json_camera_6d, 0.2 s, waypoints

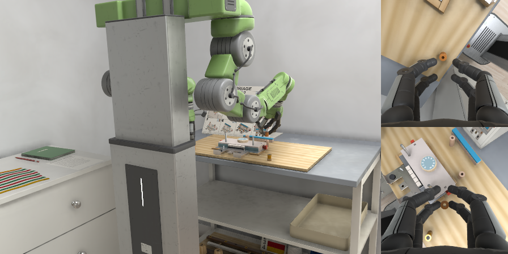R 333 12 1638, -15 74 66, 93 -12 34, 13, tips 18 -14 146, 18 14 146, -18 15 146, -18 -15 147. L -7 61 1744, 5 98 21, -10 21 -97, 29, tips 18 23 147, 18 -22 147, -18 -22 146, -18 22 147. Base. Camera 485, -5 -98 -21
{"right": {"position": [0.333, 0.012, 1.638], "rotation": [-0.333, -0.666, 0.668, 0.931, -0.123, 0.343], "gripper": 0.013, "thumb": [0.018, -0.014, 0.146], "index": [0.018, 0.014, 0.146], "middle": [-0.018, 0.015, 0.146], "ring": [-0.018, -0.015, 0.147]}, "left": {"position": [-0.007, 0.061, 1.744], "rotation": [0.994, -0.028, -0.106, -0.098, 0.213, -0.972], "gripper": 0.029, "thumb": [0.018, 0.023, 0.147], "index": [0.018, -0.022, 0.147], "middle": [-0.018, -0.022, 0.146], "ring": [-0.018, 0.022, 0.147]}, "base": [0.000, 0.000, 0.000]}

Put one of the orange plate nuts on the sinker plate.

{"right": {"position": [0.278, 0.017, 1.636], "rotation": [-0.462, -0.652, 0.602, 0.855, -0.146, 0.498], "gripper": 0.013, "thumb": [0.018, -0.014, 0.146], "index": [0.018, 0.015, 0.147], "middle": [-0.018, 0.011, 0.145], "ring": [-0.018, -0.010, 0.146]}, "left": {"position": [-0.007, 0.061, 1.744], "rotation": [0.994, -0.028, -0.106, -0.098, 0.213, -0.972], "gripper": 0.030, "thumb": [0.018, 0.023, 0.147], "index": [0.018, -0.023, 0.147], "middle": [-0.018, -0.022, 0.147], "ring": [-0.018, 0.023, 0.147]}, "base": [0.000, 0.000, 0.000]}
